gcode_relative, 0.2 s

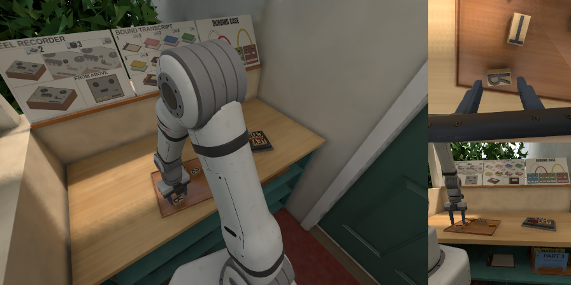R 407 136 51, 0 0 -100, 34 -94 0, 54. Base. Camera 2 123 695, 69 -24 -68, -33 -94 0

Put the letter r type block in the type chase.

G91 G1 X-0.5 Y0.4 Z-9.8
